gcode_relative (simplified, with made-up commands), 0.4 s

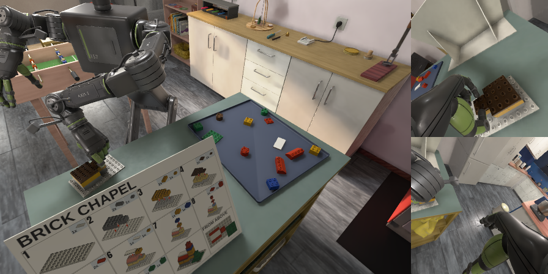R 379 -131 226, 0 0 -100, 100 0 0, 96, tips 15 -12 123, 21 106 124, 4 106 125, -13 107 122, -28 104 102. L 469 129 49, 1 1 -100, -42 -91 -2, 16, tips 18 -25 107, 18 -67 108, 6 -45 63, -10 -43 56, -22 -42 51. Base. Camera 859 588 626, -71 -16 -69, -22 98 1

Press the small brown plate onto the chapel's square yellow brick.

T2 G91 G1 X0.4 Y0.1 Z2.5 A0.0 B0.0 C0.0 S15.0
T2 M100 (thumb) -0.8 9.2 3.0
T2 M100 (index) -1.1 -9.2 3.4
